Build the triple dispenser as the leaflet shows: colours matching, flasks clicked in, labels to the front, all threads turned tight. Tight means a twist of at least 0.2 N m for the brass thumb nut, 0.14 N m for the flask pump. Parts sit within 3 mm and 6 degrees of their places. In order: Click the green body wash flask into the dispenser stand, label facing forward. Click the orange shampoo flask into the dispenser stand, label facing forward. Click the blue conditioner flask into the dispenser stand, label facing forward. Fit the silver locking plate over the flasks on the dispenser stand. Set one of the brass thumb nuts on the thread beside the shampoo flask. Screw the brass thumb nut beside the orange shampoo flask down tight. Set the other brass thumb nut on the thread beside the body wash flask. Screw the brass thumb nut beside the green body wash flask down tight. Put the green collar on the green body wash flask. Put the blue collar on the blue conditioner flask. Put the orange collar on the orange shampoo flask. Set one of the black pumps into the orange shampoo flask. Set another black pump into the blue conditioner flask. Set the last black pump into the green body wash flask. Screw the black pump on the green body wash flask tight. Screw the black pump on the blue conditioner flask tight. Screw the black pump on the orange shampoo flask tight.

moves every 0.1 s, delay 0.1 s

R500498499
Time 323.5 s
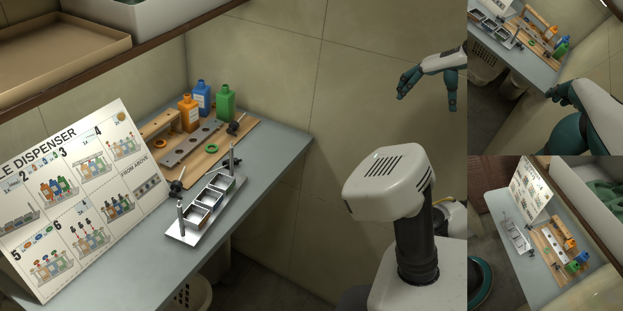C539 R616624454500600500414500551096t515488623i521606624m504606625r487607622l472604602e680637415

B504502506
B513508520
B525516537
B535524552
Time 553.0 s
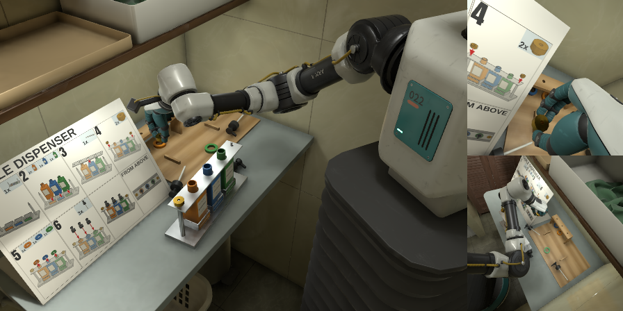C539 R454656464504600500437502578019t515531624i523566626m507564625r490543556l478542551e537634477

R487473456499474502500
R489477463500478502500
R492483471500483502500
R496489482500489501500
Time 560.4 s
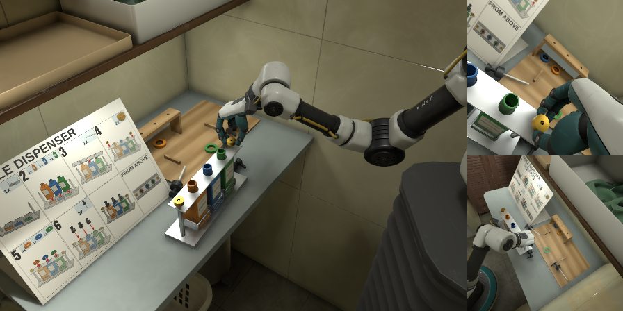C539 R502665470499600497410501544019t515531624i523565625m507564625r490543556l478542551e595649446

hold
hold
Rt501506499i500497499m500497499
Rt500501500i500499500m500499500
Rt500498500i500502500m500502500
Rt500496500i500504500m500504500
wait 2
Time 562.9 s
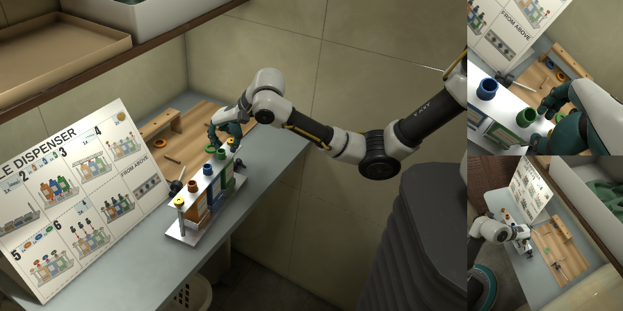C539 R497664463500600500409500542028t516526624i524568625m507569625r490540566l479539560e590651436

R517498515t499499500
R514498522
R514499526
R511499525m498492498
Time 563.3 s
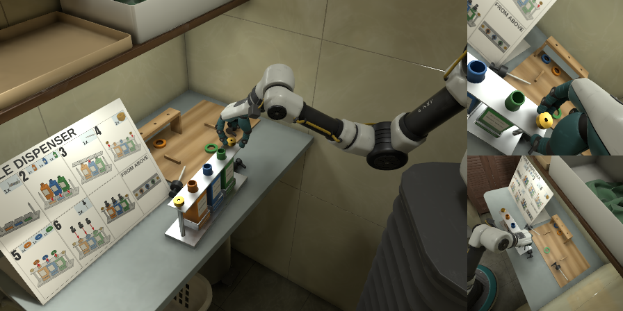C539 R504664469499600500409499542033t515525624i525572626m507573627r490540566l479539560e597651444

R504499522
R494499513i499495499m500499500
R485498502i500499500m501501500
R482498492
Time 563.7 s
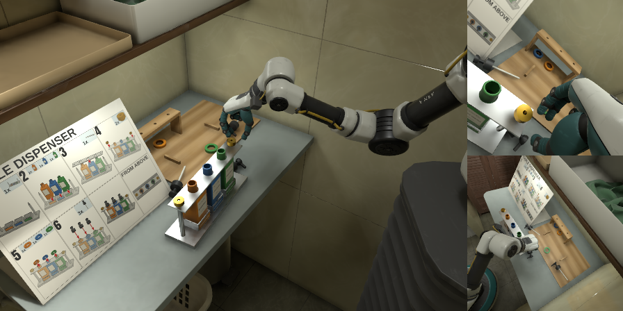C539 R505665477500600500409500542028t515525624i524568625m506568625r490540566l479539560e600647453

R484498482i500501500m500501500
R488499476
R489499473500500500500
R492498473t509505500
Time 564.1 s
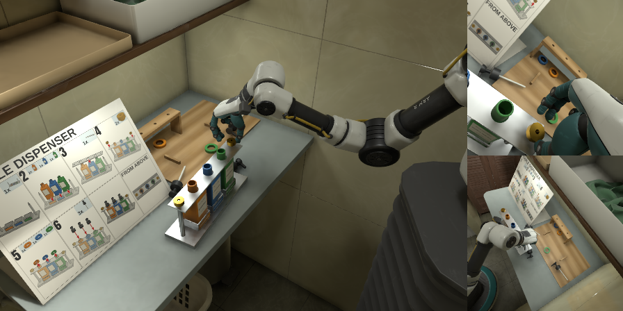C539 R499665472500600500410500543033t508521624i524569625m506569625r490540566l479539560e592649445

R498498476t509509500
R507499485t503504500
R515500495t499500500
R518499506
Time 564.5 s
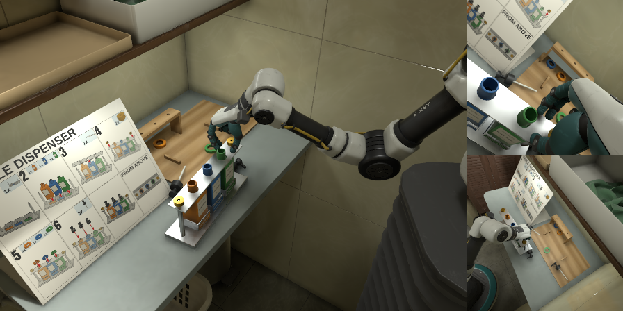C539 R498665463500600500409500542028t517526624i524569625m506569625r490540566l479539560e590651436

R517498515
R514497522
R514499526m499494499
R511499524m499492498
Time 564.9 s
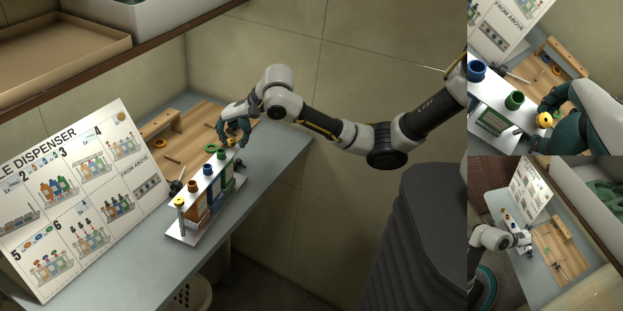C539 R504664469500600500409500542033t515525624i525573626m507573626r490540566l479539560e597651444

R503499521i498493499
R494499513i499495500m500500499
R485498503i500499500m500501500
R482498492
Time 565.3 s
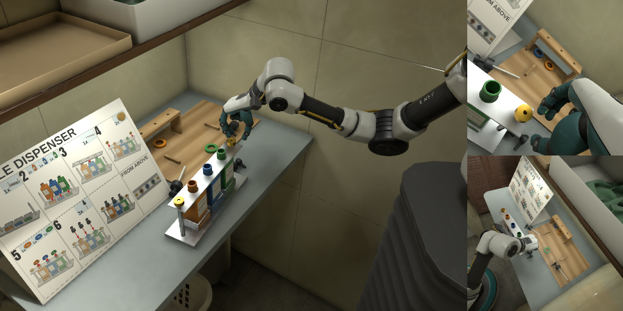C539 R504665478500600500409500542028t515525624i523568625m506568625r490540566l479539560e599647453

R484498482
R488499476
R489498473
R492498473t509505500
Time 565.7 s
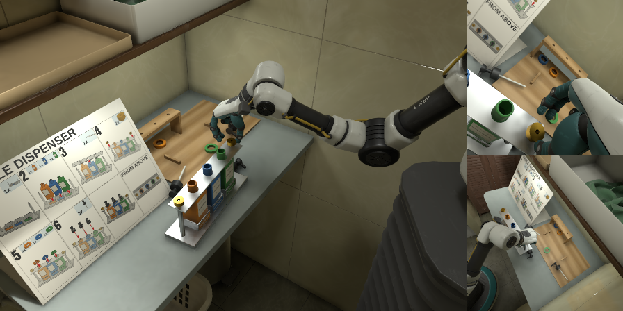C539 R498665471501600500409501542035t507518624i524568625m506569625r490540566l479539560e592649445

R498498476t509509499
R507500484t503504499
R515500495t499500500
R519498506
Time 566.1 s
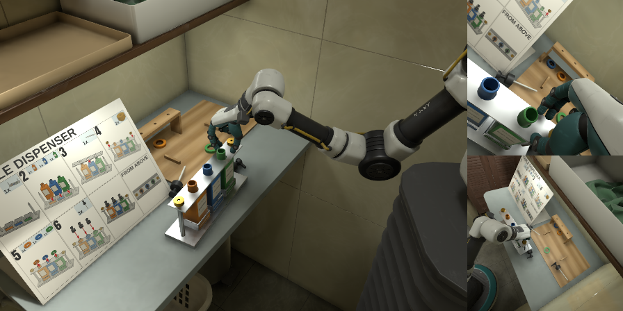C539 R498665463500600500409500542028t517526624i524568625m506569625r490540566l479539560e590651436

R517498516
R514498522
R514499526
R511499525m499492498
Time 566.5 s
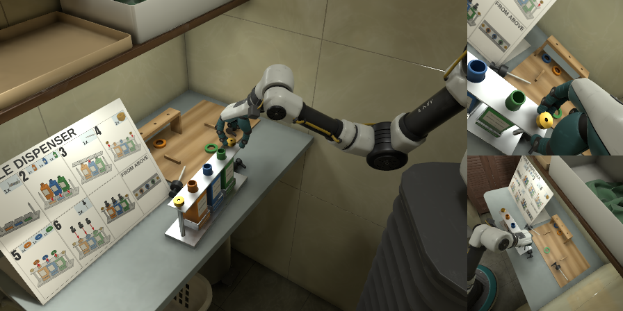C539 R504665469500600500409500542033t515525624i525572626m507573626r490540566l479539560e597651444

R504499521
R494499513i499495499m500499500
R485498503i500499500m500501501
R482498492
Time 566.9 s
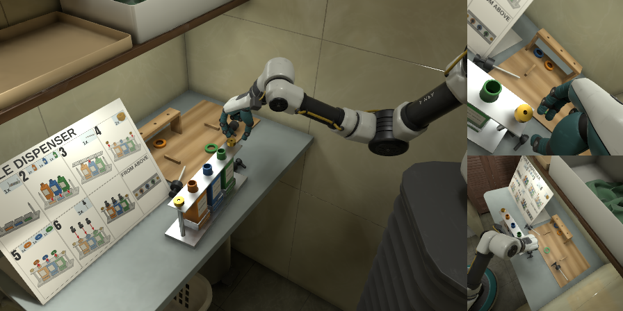C539 R504665478500600500409500542028t515524624i524568625m506568625r490540566l479539560e600647453

R484498482
R487499476
R489498473
R490498476t509505500
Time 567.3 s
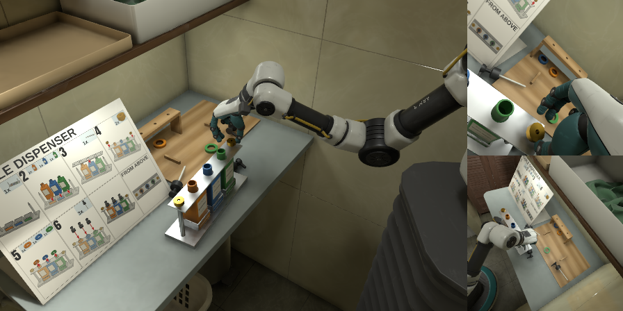C539 R498665471501600500409501542035t507518624i524568625m506569625r490540566l479539560e592649445

R493498486t509509500
Rt503504500
Rt499501500
Rt498499500
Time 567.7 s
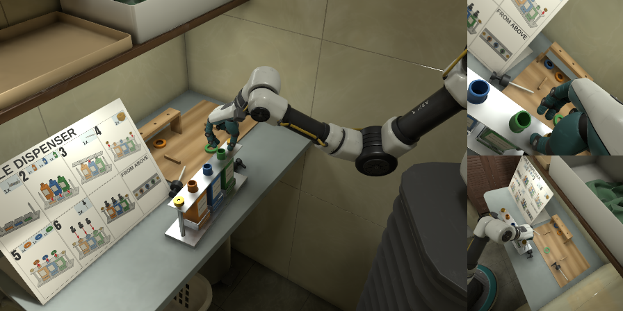C539 R495665466500600500409500542028t517526624i524568625m506569625r490540566l479539560e588650438

hold
R501498498
R501498498
hold
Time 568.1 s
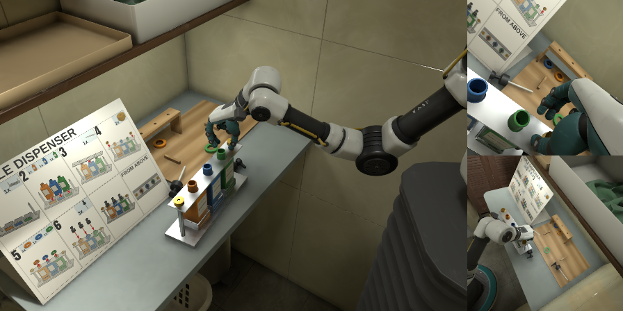C539 R496665466500600500409500543029t515525624i524568625m506569625r490540566l479539560e588650438

hold
R505499492
R509499487
R514498490
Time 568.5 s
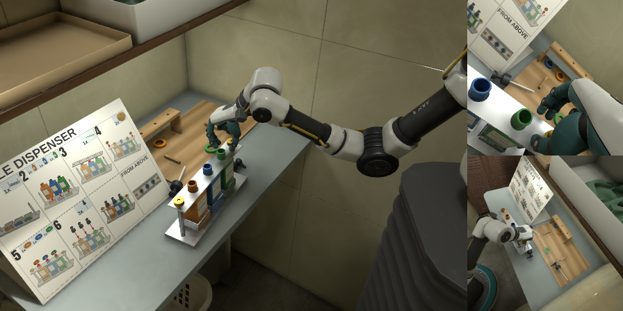C539 R496665465500600500409500543029t515525624i524568625m506569625r490540566l479539560e589650438

R517497499
R517498511
R514499520
R514500527
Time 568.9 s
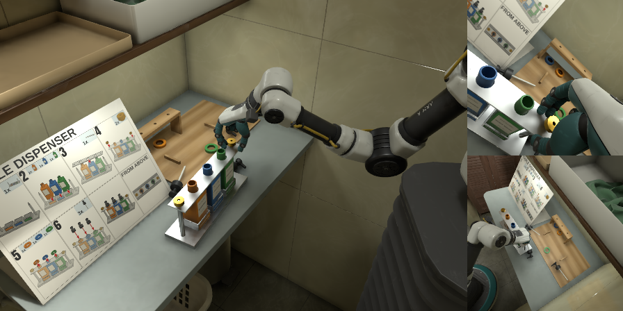C539 R502665465499600500409500542032t515525624i524568625m507575627r490540566l479539560e595652440

R514500527m499491498
R507499523m500494498
R498499517i498493499m500499499
R488497507i499498500m500501500
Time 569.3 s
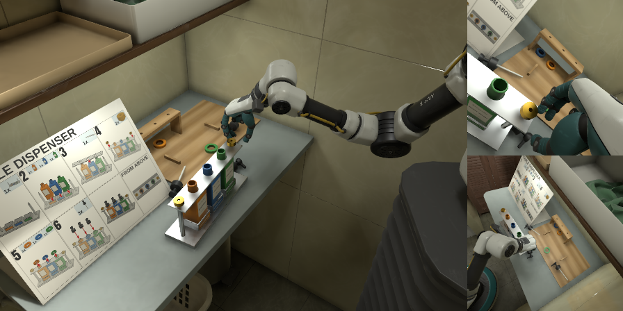C539 R506665476500600500409500542029t515525624i524569625m506567625r490540566l479539560e601648452

R483498497i499500500
R483498485i500501500
R486499478
R489499474
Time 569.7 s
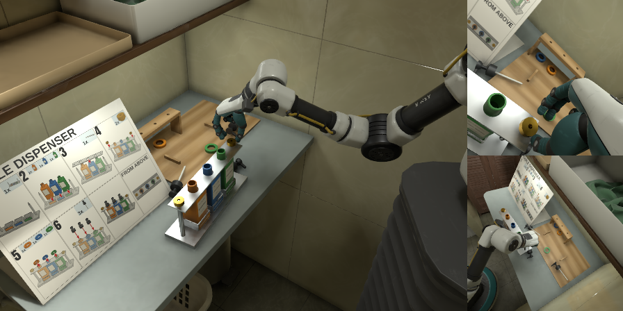C539 R500665474500600500410500543030t513524624i523569625m506568625r490540566l479539560e594648449

R490498473t506502500
R495498475t509507500
R504499481t505506499
R513500490t501502500
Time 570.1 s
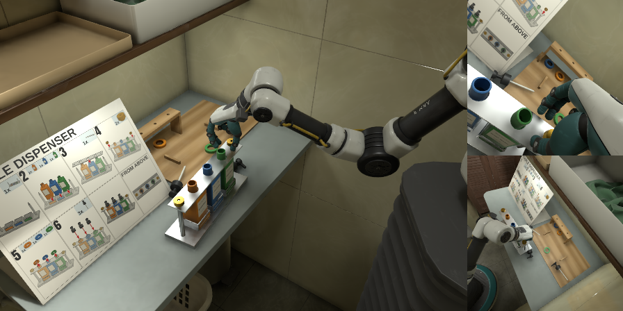C539 R497665464500600500409500542030t516524624i523569625m506569625r490540566l479539560e589650438

R518499500t499500500
R518498512
R514498521
R514499526
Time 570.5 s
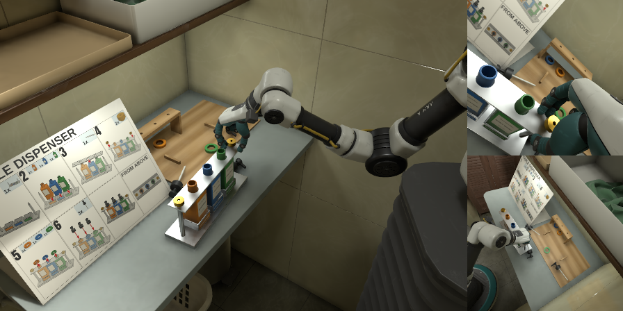C539 R502665466499600500409500542032t516525624i523569625m508575627r490540566l479539560e595652440

R514499526m498492498
R507499523i499494499m499494498
R498499517i499492499m500499500
R488498507i500498500
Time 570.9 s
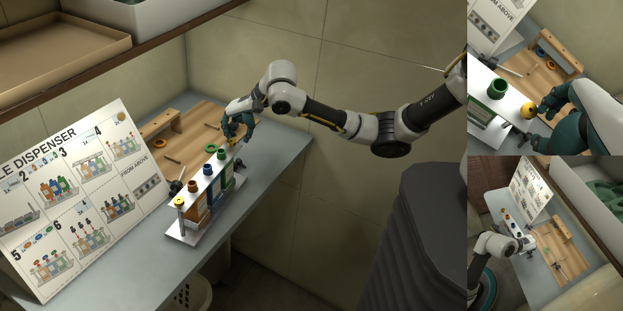C539 R506665476500600500409500542028t515525624i524569625m506568624r490540566l479539560e601648452

R482498497
R483498485i500501500m500501500
R486499478
R489499475
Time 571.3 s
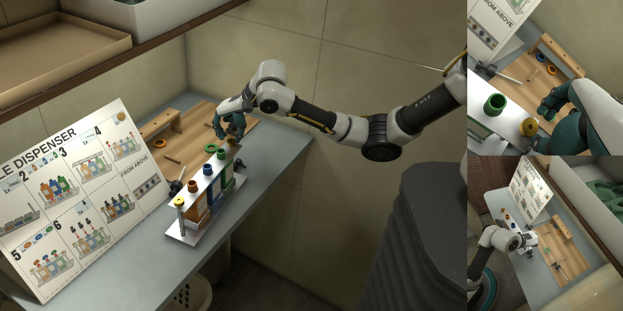C539 R500665474501600500410501543029t513524624i524568625m506569625r490540566l479539560e594648449

R490498473
R495498474t509507500
R503499480t505507499
R513500490t501502500
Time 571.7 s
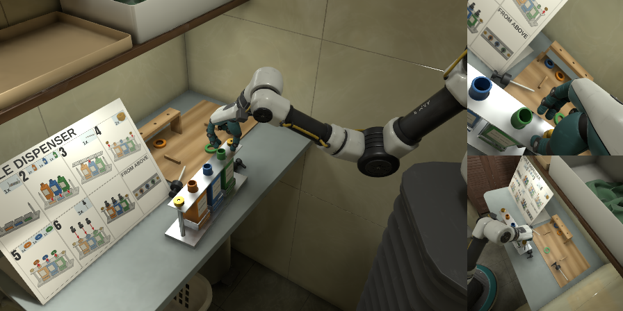C539 R497665465500600500409500542030t515524624i524569625m506569625r490540566l479539560e589650438

R518499501t499500500
R518498513
R515498520
R514499525m499496499
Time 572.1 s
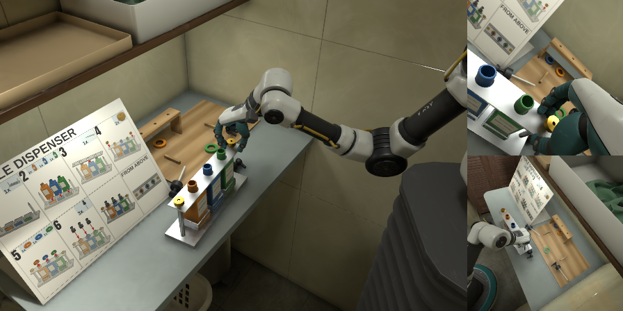C539 R502665466499600500409500542032t515525624i524569625m507575626r490540566l479539560e595652440

R513499525m499491498
R507499523
R498499518i499492499m500499500
R488498508i500498500
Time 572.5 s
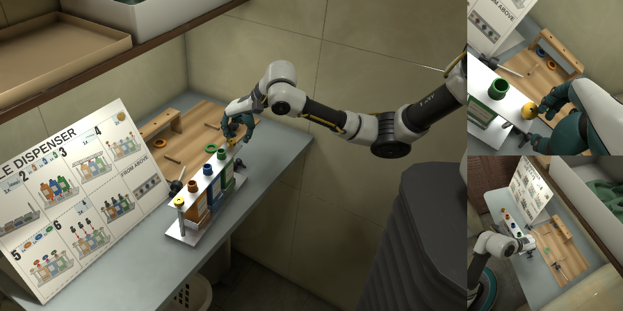C539 R506666476500600500409500542028t515525624i524569625m506568625r490540566l479539560e601648452

R483498497
R483498485i500501500m500501500
R486499478
R489499474
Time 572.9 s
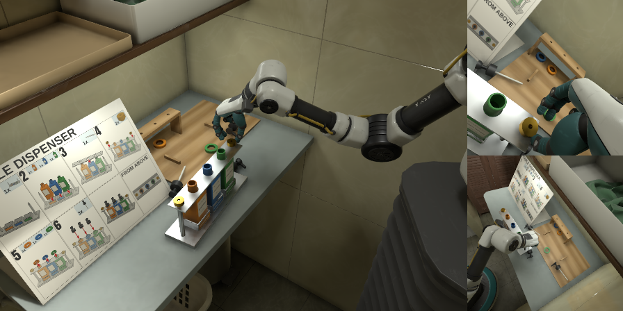C539 R500666474501600500410501543029t512524624i524568625m506569625r490540566l479539560e594648449

R490498472
R495498474t510507500
R504499481
R513500491t501501500
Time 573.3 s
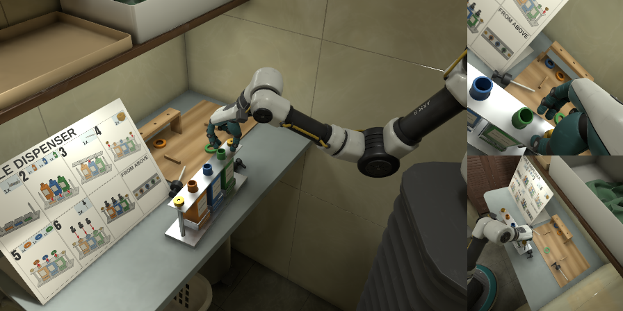C539 R497665464500600500409500542029t516524624i524569625m506569625r490540566l479539560e589650438

R518499501t499500500
R518498512t498500500
R515498520
R513499526
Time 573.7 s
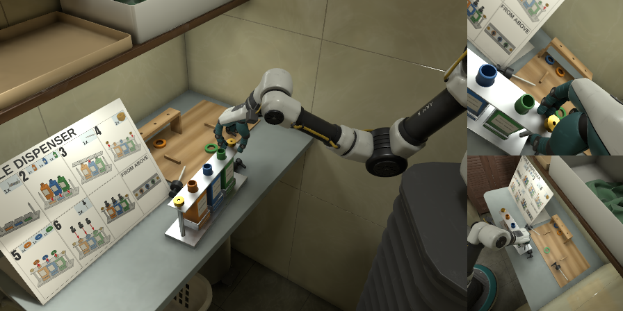C539 R503665466499600500409500542032t515525624i524569625m508575626r490540566l479539560e595652440

R513499526m499491498
R507499523m499493499
R498499517i498493499m500499500
R488498507i499498500
